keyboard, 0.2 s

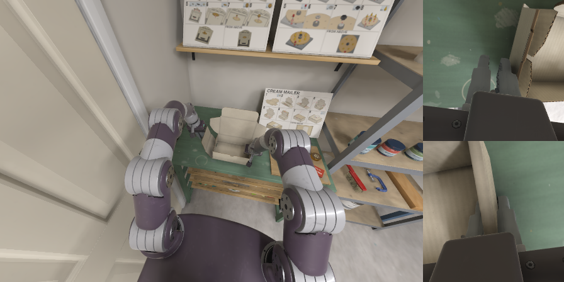R 246 716 534, 10 88 47, 97 1 -23, 13. L -57 629 592, 28 95 11, 94 -25 -22, 12. Base. Camera 737, 0 75 66, 100 0 0

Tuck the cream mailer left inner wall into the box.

R> x6 L> d7 r4 w1 i2 l4 z9
